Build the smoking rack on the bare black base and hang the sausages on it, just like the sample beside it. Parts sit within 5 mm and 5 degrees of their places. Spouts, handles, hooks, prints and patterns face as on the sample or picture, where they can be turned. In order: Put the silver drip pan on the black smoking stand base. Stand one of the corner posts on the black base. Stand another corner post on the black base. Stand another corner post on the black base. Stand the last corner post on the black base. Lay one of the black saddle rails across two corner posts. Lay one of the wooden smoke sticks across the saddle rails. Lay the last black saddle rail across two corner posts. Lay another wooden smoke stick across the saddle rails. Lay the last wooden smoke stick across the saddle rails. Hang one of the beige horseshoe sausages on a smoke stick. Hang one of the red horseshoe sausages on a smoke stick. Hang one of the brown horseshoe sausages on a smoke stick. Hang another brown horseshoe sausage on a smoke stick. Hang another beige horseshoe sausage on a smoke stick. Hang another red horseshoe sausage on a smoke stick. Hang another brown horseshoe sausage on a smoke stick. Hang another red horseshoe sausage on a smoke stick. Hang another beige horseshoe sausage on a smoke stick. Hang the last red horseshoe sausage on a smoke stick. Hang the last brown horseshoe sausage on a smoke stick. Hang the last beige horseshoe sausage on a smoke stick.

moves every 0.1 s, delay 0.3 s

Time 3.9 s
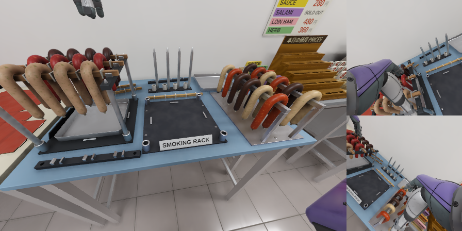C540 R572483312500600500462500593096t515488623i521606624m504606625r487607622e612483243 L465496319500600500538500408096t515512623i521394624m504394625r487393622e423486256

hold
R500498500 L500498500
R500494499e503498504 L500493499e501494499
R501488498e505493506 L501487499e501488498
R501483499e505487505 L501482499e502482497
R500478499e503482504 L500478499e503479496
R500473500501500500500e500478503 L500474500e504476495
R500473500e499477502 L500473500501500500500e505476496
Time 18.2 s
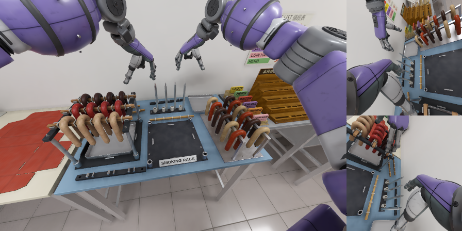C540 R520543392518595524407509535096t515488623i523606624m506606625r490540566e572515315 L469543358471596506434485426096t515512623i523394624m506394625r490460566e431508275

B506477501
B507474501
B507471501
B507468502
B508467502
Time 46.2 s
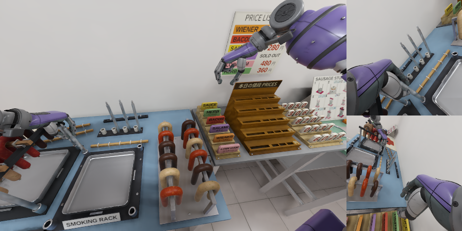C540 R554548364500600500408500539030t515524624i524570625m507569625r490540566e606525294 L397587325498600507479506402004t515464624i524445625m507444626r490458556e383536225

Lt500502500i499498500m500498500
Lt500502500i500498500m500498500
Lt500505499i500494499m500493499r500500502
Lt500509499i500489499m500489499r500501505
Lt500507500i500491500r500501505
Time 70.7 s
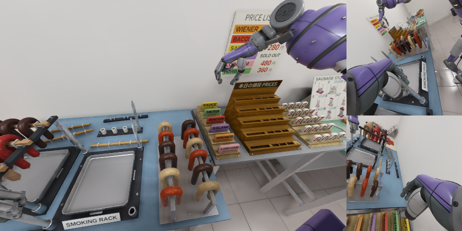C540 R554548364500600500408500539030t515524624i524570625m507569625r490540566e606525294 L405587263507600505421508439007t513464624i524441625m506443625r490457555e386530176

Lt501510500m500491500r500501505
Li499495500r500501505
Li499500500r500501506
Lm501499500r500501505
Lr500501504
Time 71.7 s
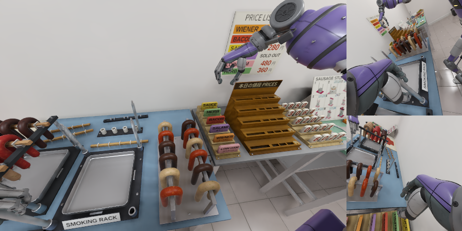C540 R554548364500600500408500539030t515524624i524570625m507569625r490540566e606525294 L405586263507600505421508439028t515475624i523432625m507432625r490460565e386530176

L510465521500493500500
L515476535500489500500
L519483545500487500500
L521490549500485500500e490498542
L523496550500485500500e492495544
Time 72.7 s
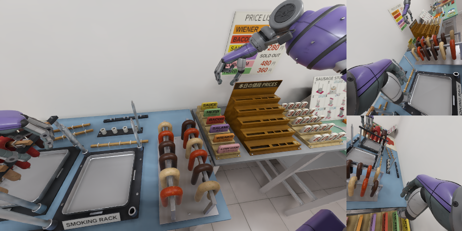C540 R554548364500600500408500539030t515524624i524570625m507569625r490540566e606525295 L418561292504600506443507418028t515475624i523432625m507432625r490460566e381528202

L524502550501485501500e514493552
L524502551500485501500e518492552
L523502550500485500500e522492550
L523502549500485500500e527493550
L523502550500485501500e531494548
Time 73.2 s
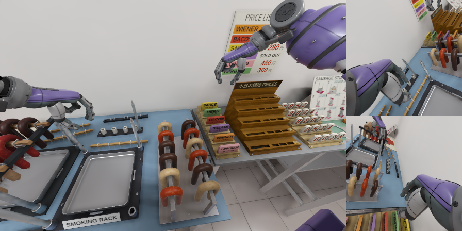C540 R554548364500600500408500539030t515524624i524570625m507569625r490540566e606525295 L429561316503600506464507407028t515475624i523432625m507432625r490460566e385526229

L523503550500485501500e535495546
L523503550500485501500
L521504547500485501500
L520504543501487501500
L514508532501490500500
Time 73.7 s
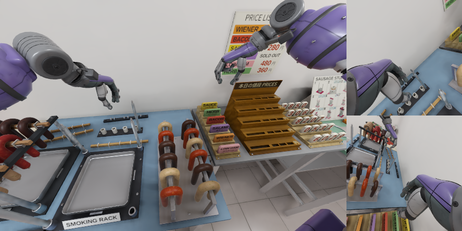C540 R554548364500600500408500539030t515524624i524570625m507569625r490540566e606525294 L443562346501600505494505400028t515475624i523432625m507432625r490460566e400522256

L506512517
L500512506500498501500
L499507501
hold
hold
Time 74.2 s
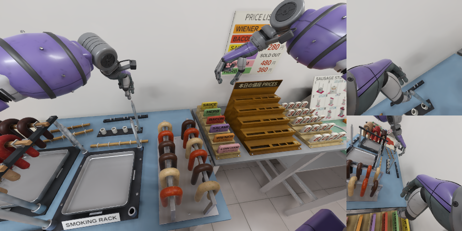C540 R554548364500600500408500539030t515524624i524570625m507569625r490540566e606525294 L451564364500600505513505401028t515475624i523432625m507432625r490460566e418523271

hold
L499505500
L499511501500500499500
L499519501
L500525501e500509501
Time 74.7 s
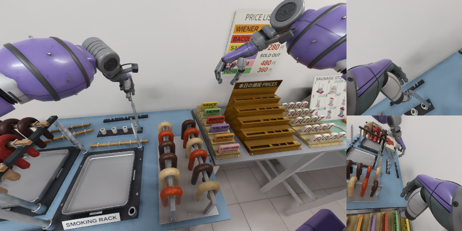C540 R554548364500600500408500538030t515524624i524570625m507569625r490540566e606525294 L451566365499600505514505401028t515475624i523432625m507432625r490460566e418524272

L500530500
L500530500
L500529499
L500523500
L500513500
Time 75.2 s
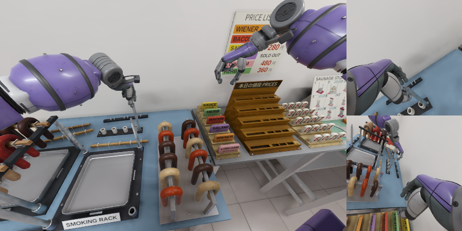C540 R554548364500600500408500539030t515524624i524570625m507569625r490540566e606525294 L451577365500600505514505401028t515475624i523432625m507432625r490460566e418529272

L500505500
hold
hold
Lt500498500i500502500m500503500
Lt500495500i500504500m500505500
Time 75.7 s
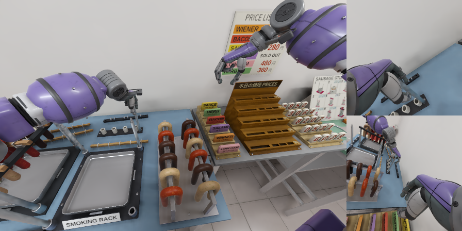C540 R554548364500600500408500539030t515524624i524570625m507569625r490540566e606525294 L451587365500600505514505401028t515475624i523432625m507432625r490460566e418534272

Lm500505500
Lt500496500i500504500m500505500
Lt500496500i500504500m500505500
Li500504500m500505500
Lt500496500i500504500m500505500
Lt500496500i500504500m500505500
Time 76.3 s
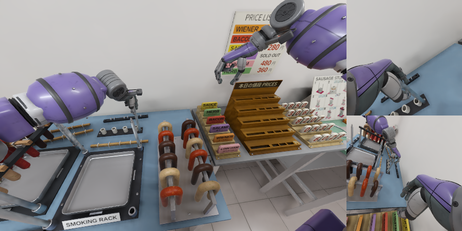C540 R554548364500600500408500539030t515524624i524570625m507569625r490540566e606525294 L451587365500600505514505401018t515470624i523436625m507437625r490460566e418534272

Lt500496500i500504500m500506500
Lt499501500i500504500m500500499
Lt500496499i500501500m499502499
Lt501488496i499503498m499505497r500500498
Lt502482494i499505498m499508497r500500497
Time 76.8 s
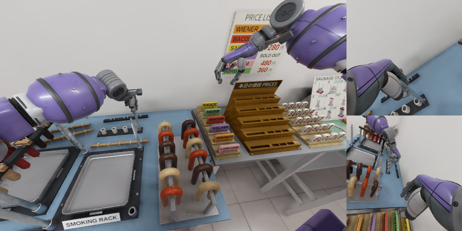C540 R554548364500600500408500539030t515524624i524570625m507569625r490540566e606525294 L451587365500600505514505401008t516466625i523441625m507443626r490460566e418534272

Lt501487496i499505498m500506497
L500498500i499507498r500500497
L500489500r500500497
L500480500
L500474500r500499497
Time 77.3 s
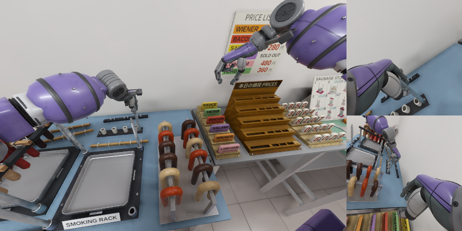C540 R554548364500600500408500539030t515524624i524570625m507569625r490540566e606525294 L451587365500600505514505401005t516463624i524442625m506446625r490460563e418534272

L500472500t500488496i498507497e500483500
L500470500t500486495i498508496m499506497r500499497e501481500
L500471500t501485494i498509496m499507497
L500479500t501484494r500499498
L500489500
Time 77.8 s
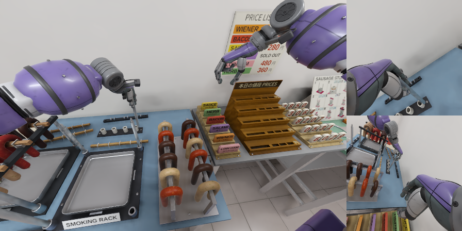C540 R554548364500600500408500538030t515524624i524570625m507569625r490540566e606525294 L451577365500600505514505401005t516464624i524442625m506445625r490459559e418529272

L500496500r500499499
hold
hold
B497502500
B489507501
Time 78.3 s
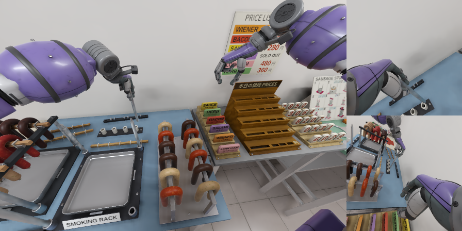C540 R554548364500600500408500538030t515524624i524570625m507569625r490540566e606525294 L451568365500600505514505401004t516463624i524442625m505446625r490458556e418524272

B477514501
B464521501
B455526502
B449530503
B448531503
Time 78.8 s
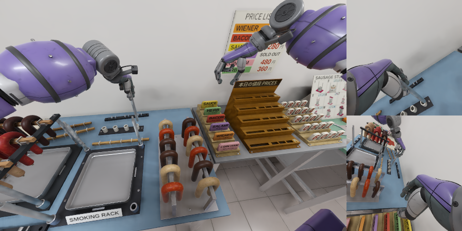C540 R554548364500600500408500538030t515524624i524570625m507569625r490540566e606524293 L451568365500600505514505401004t516463624i524442625m505446625r490457556e418524270

B449530502
B454527502
B461523502
Lt500485494i498510496 B471517501
B483510500
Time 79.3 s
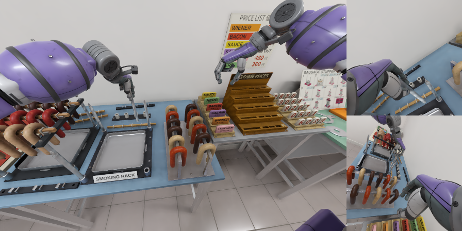C540 R554548364500600500408500538030t515524624i524570625m507569625r490540566e606525295 L451568365500600505514505401004t516463624i524442625m505446625r490457556e418524272

hold
hold
hold
hold
hold
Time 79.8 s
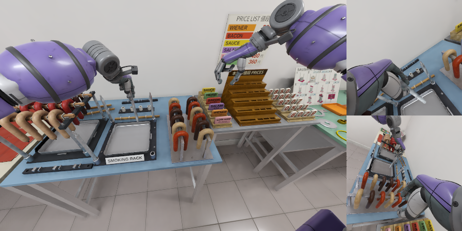C540 R554548364500600501408500539030t515524624i524570625m507569625r490540566e606525295 L451568365500600506514506401004t515463624i524443625m505446625r490457556e418525273

hold
hold
L505501492500498500500
L511501480500496500500
L517502470500494501500
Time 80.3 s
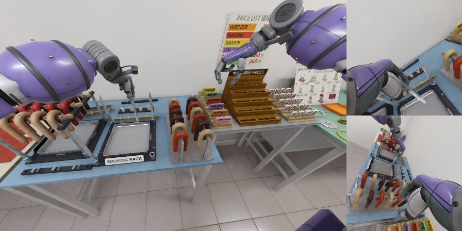C540 R554548364500600500408500539030t515524624i524570625m507569625r490540566e606525295 L451568365500600505514505401003t515463623i524443625m505446625r490457556e418525272

L521503464500492501500
L524503459500490501500e494493495
L525503456500490500500e497492497
L526504454500490500500e501495500
L526504456500490501500e507496504
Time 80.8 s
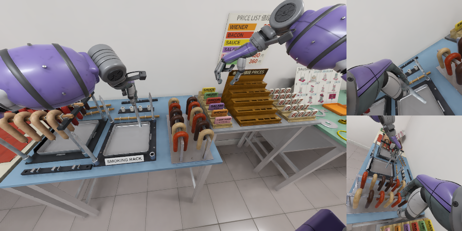C540 R554548364500600500408500538030t515524624i524570625m507569625r490540566e606525295 L458569354498600506522506403003t515463623i524443625m505446625r490457556e414524269

L524505460499491501500e509498506
L521505465499492501500t500485495i497511496e510500507
L516506473499494501500e511500507
L511505482499496500500
L506509490
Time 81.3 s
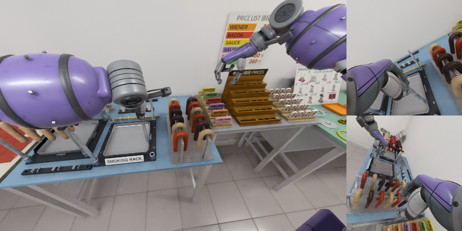C540 R554548364500600500408500538030t515524624i524570625m507569625r490540566e606525295 L471571331496600507539508408003t515463623i524443625m505446625r490457556e415521269

L502512496499499500500
L500509500
hold
hold
Lm501505498
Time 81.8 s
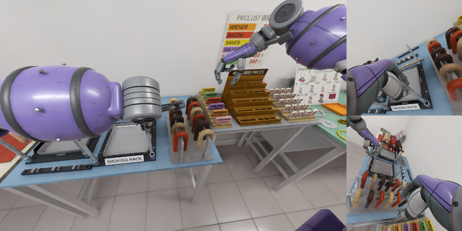C540 R554548364500600500408500538030t515524624i524570625m507569625r490540566e606525294 L476575322496600506545507411004t515464624i523443625m505446625r490457556e418523272

hold
L501502500
L501504500
L500506500
L500505500
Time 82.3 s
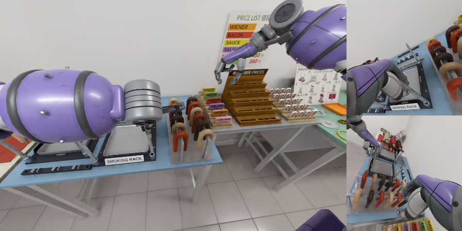C540 R554548364500600500408500539030t515524624i524570625m507569625r490540566e606525294 L476576322496600506546507411004t515464624i523443625m506446625r490457556e418523272

L500505500
L500505500
L500505500
L500505500
L500506499
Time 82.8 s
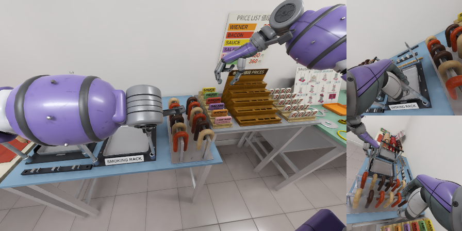C540 R554548364500600500408500539030t515524624i524570625m507569625r490540566e606525294 L476579322496600506546507411004t515464624i523443625m507446625r490457556e419525272

L500499500
L500499500
hold
hold
hold
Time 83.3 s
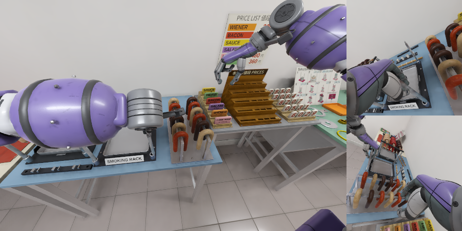C540 R554548364500600500408500539030t515524624i524570625m507569625r490540566e606525295 L476580322496600506546507411004t515464624i523443625m507446625r490457556e419526272

hold
L500498500
L500496500
L500496500
Lt502484494
hold
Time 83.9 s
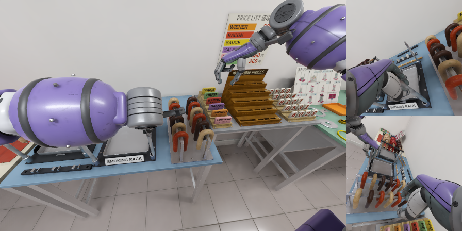C540 R554548364500600500408500539030t515524624i524570625m507569625r490540566e606525294 L476579322496600506546507411004t515464624i523443625m507446625r490457556e419526272

hold
hold
L500500500500501501500
L499500500499501502500
L500500500499500502500
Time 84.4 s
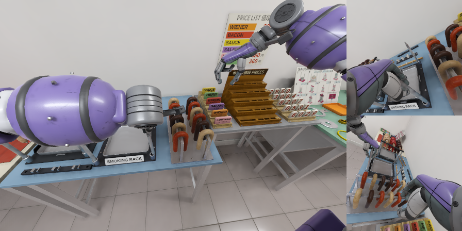C540 R554548364500600500408500539030t515524624i524570625m507569625r490540566e606525294 L476579322496600506546507411004t515464624i523443625m507446625r490457556e419525272

L500501500499500502500
L500503500
L500505500
L500505500
L500505500
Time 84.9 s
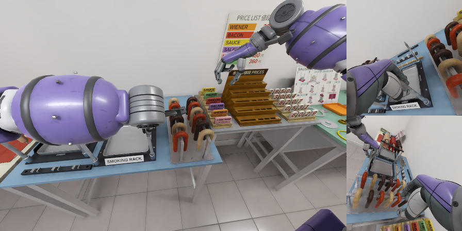C540 R554548364500600500408500539030t515524624i524570625m507569625r490540566e606525294 L476579322493600504545507411004t515464624i523443625m507446625r490457556e420525273

L500505500
L500505500
L500505500
L500505500
L500505500
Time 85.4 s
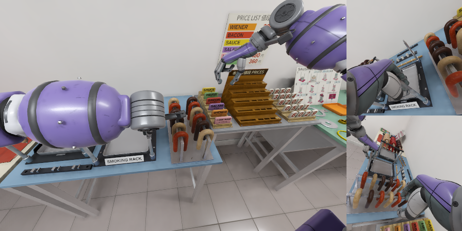C540 R554548364500600500408500539030t515524624i524570625m507569625r490540566e606525294 L476582322492600504544507411004t515464624i523443625m507446625r490457556e420527273

L500505500
L500505500
L500505500
L500505500
L500504500
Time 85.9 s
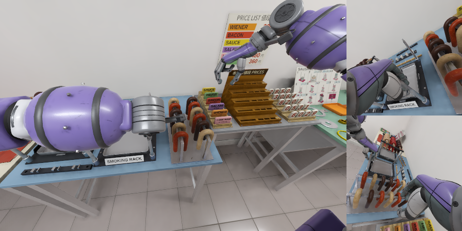C540 R554548364500600500408500539030t515524624i524570625m507569625r490540566e606525294 L476585322492600504545507411004t515464624i523443625m507446625r490457556e420528273

hold
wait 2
Lt501492497i499506498m500503498
Lt500499500i500501500m500501500
Lt500501500i500499500m500499500
Lt500501500i500498500m500498500
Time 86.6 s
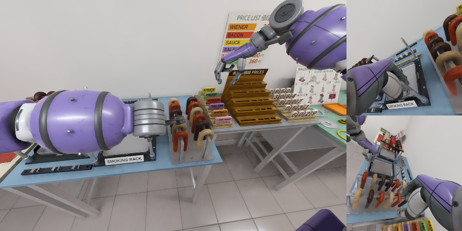C540 R554548364500600500408500539030t515524624i524570625m507569625r490540566e606525294 L476587322492600504545507411004t515464624i523443625m507446625r490457556e420530273

Lt500501500i500498500m500497500
Lt500502500i500498500m500497500
Lt500508500i500492500m500489500r500501504
Lt500511500i500489500m500486500r500502506
Lt500508500i500492500r500502508
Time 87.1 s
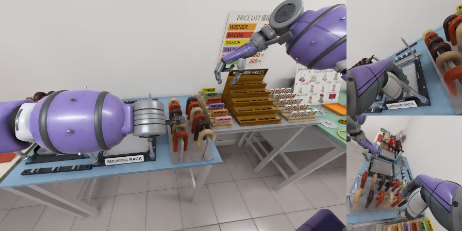C540 R554548364500600500408500539030t515524624i524570625m507569625r490540566e606525294 L476587322492600504545507411010t515466624i524440625m507443626r490457556e420530273

hold
Lr500500504
Lt500501500r500500502
L500492500
L500476500e500483499
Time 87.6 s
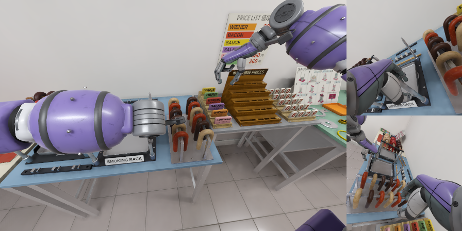C540 R554548364500600500408500539030t515524624i524570625m507569625r490540566e606525295 L476587322492600504545507411032t515476624i524430625m507429626r490460564e420530273

L500463500
L500458499
L494466496
L482479492500502500500
L468496486500504499500e466497476
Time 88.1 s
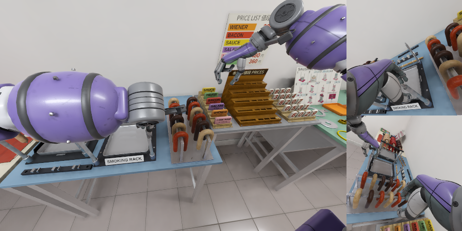C540 R554548364500600500408500539030t515524624i524570625m507569625r490540566e606525295 L476576322492600504545507411033t515477624i524430625m507429626r490460566e420524273

L456506480500505499500e455502465
L452512477500505499500e453509458
L450515476500505499500e454512451
L450516477500505499500e457512445
L451518477500506500500e465513443
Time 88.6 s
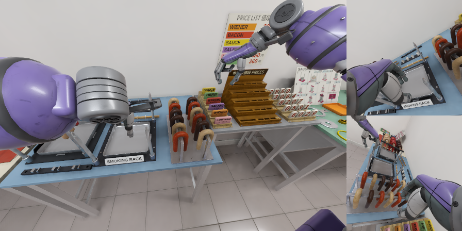C540 R554548364500600500408500538030t515524624i524570625m507569625r490540566e606525294 L461570315494600505539507408033t515477624i524430625m507429626r490460566e407520263

L453518478500505500500
L452519477499505499500
L452522477499504499500
L453522480500504500500
L454525487500504500500
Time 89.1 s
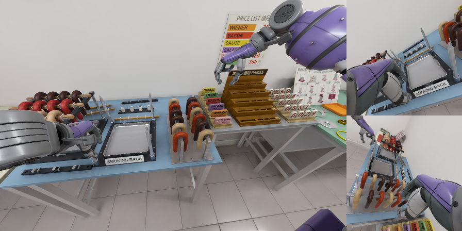C540 R554549364500600500408500538030t515524624i524570625m507569625r490540566e606525294 L435580303496600506530507405033t515477624i524430625m507429626r490460566e386527233

L453529497500503499500
L452530507500503499500
L452529513500504500500
L453527515500505500500e500502502
L453526516500505499500e500501508
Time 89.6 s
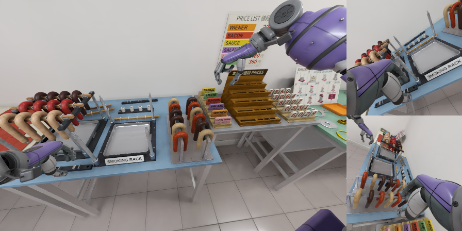C540 R554549364500600500408500539030t515524624i524570625m507569625r490540566e606525295 L410593296498600505523506403033t515477624i524430625m507429626r490460566e381534205

L454524516501505499500e500503512
L454525516501505500500e501504517
L461523514500504500500
L473520510500503500500
L485515504
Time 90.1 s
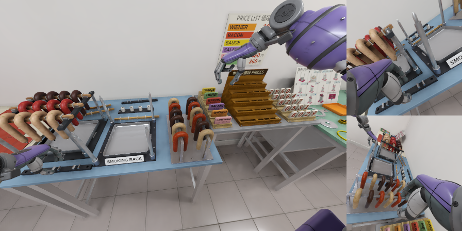C540 R554548364500600500408500539030t515524624i524570625m507569625r490540566e606525294 L385607303500600505514505401033t515477624i524430625m507429626r490460566e381535206

hold
L499500500
hold
hold
L501505501
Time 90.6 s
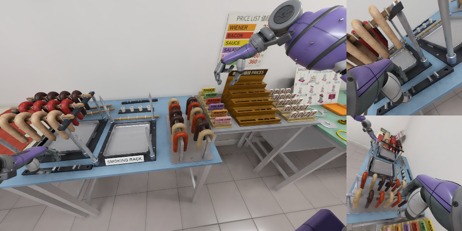C540 R554549364500600500408500538030t515524624i524570625m507569625r490540566e606525295 L375615307500600505510505401033t515477624i524430625m507429626r490460566e381538213

L501510501500501501500
L501514500
L500515500
L500515500
L500513500
L500507500
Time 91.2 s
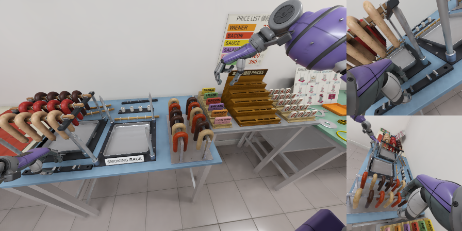C540 R554549364500600500408500539030t515524624i524570625m507569625r490540566e606525295 L375619307499600505509505401033t515477624i524430625m507429626r490460566e382539214

L500502500
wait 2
Lt500495500i500505500m499506500
hold
Li500505500m500506500
Lt500496500i500505500m500506500
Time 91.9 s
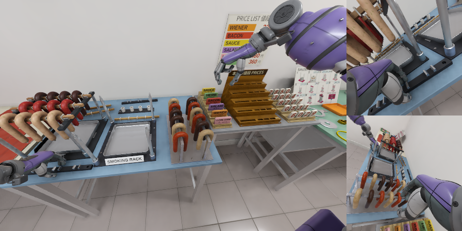C540 R554549364500600500408500539030t515524624i524570625m507569625r490540566e606525295 L375624307499600505509505401033t515477624i524430625m507429626r490460566e382542216

Lt500496500i500505500m500506500
Lt500496500i500505500m500506500
Lt500501500i500505500m500501499
Lt500495498i499502499m500503498
Lt501484495i499505497m500507496r500500498
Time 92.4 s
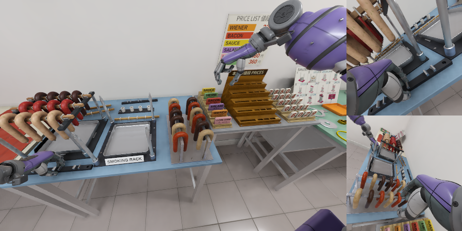C540 R554549364500600500408500539030t515524624i524570625m507569625r490540566e606525295 L375624307499600505509505401018t515471624i524437625m506438626r490460566e382541216

Lt502475491i498509496m499511495r500500497
L500492499i498510496m499511495
L500476498r500500497
L504461494r500500497
L511452488500499500500
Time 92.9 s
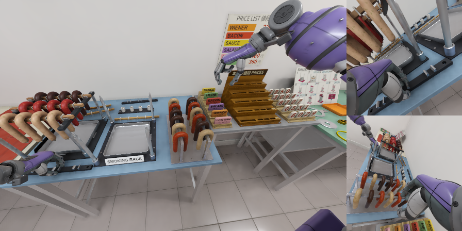C540 R554549364500600500408500539030t515524624i524570625m507569625r490540566e606525295 L375624307499600505509505401015t515470624i524439625m507439625r490460564e382542216

L519449485i499511496r500500497
L526450488
L532453492
L535454496r500499498e499487491
L537457498e500487499
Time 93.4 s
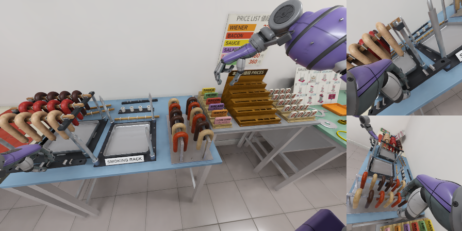C540 R554549364500600500408500538030t515524624i524570625m507569625r490540566e606525295 L379605303499600505511505401014t515469624i523439625m506439625r490460560e381535205

L539458499e500489504
L541460502500499499500r500499499e500488511
L544463505e500487519
L545467509e501485527
L548472512e504484535
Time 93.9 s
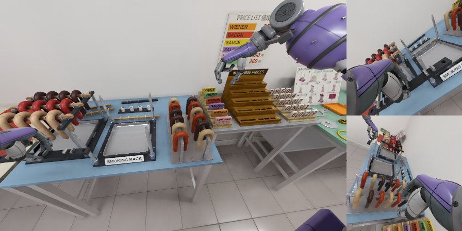C540 R554548364500600501408500539030t515524624i524570625m507569625r490540566e606525295 L398580300499600506511506401014t515469624i524439625m506439625r490459557e381529201

L549480516e507483542
L550487521
L550494525500500500500
L547504527
L539509524e520495545
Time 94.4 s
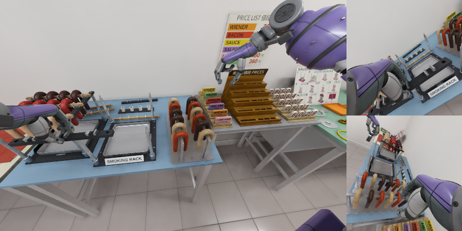C540 R554548364500600500408500539030t515524624i524570625m507569625r490540566e606525295 L422564306499600505512505401014t515469624i524439625m506439625r490458556e382521217

L526512516
L514510508
L504505503
hold
L500500500
